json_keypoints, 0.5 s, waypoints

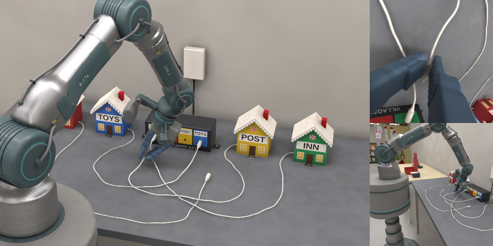R 583 -42 40, -8 42 -90, -17 89 43, 8. Base. Camera -859 -704 1080, 81 30 -51, 35 -94 1
{"arm": {"points": [592.8, -92.5, 148.2, 585.3, -54.5, 33.8, 580.5, -29.8, 45.7]}, "base": [0.0, 0.0, 0.000]}

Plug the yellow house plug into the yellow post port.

{"arm": {"points": [660.0, -178.7, 148.4, 653.7, -137.3, 35.4, 651.4, -119.0, 44.1]}, "base": [-0.1, -0.1, 0.000]}
